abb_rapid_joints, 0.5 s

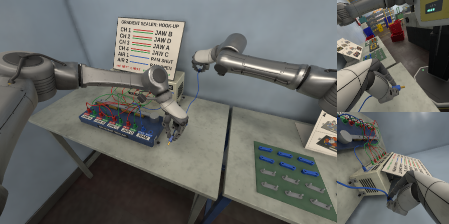R joints 79 55 -70 92 62 -38 -12, 840 -165 266, 61 -14 -78, 37 92 12, 1, tips 16 38 134, 19 61 136, 7 48 68, -11 47 60. L joints 90 40 -94 89 -44 62 117, 489 -16 149, -18 14 -97, 43 90 5, 0, tips 17 -39 134, 17 -61 136, 7 -48 68, -11 -47 60. Torso joints 740. Base. Head 0 41. Camera 142 -1 586, 75 0 -66, 0 -100 0
T_ROB_R: MoveAbsJ [78.7,54.7,-70.4,91.6,62.3,-37.7,-11.7], vmax, fine, tool0;
T_ROB_R: g_MoveTo 0.7;
T_ROB_R: Set_thumb [16.4,37.6,133.8];
T_ROB_R: Set_index [19.4,60.8,135.5];
T_ROB_R: Set_middle [7.2,48.1,68.1];
T_ROB_R: Set_ring [-10.9,46.9,60.2];
T_ROB_L: MoveAbsJ [89.8,40.3,-93.8,88.9,-44.5,61.6,117.0], vmax, fine, tool0;
T_ROB_L: g_MoveTo 0.0;
T_ROB_L: Set_thumb [16.6,-38.6,133.6];
T_ROB_L: Set_index [17.3,-60.6,135.7];
T_ROB_L: Set_middle [6.8,-48.4,67.8];
T_ROB_L: Set_ring [-11.5,-46.5,60.5];
Set_torso [740.2];
Set_base [0.0,0.0,0.0];
Set_head [-0.1,41.3];

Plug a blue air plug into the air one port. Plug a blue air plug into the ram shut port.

T_ROB_R: MoveAbsJ [84.7,48.2,-68.4,87.7,63.3,-39.1,-7.1], vmax, fine, tool0;
T_ROB_R: g_MoveTo 0.1;
T_ROB_R: Set_thumb [18.3,56.0,127.0];
T_ROB_R: Set_index [20.9,43.4,128.3];
T_ROB_R: Set_middle [7.2,48.1,68.0];
T_ROB_R: Set_ring [-10.9,47.0,60.2];
T_ROB_L: MoveAbsJ [88.9,55.1,-90.1,98.2,-53.8,55.8,105.2], vmax, fine, tool0;
T_ROB_L: Set_thumb [20.6,-76.6,114.6];
T_ROB_L: Set_index [25.8,-21.0,112.4];
T_ROB_L: Set_middle [6.8,-48.3,67.6];
T_ROB_L: Set_ring [-11.5,-46.6,60.5];
Set_base [-0.1,0.0,0.0];
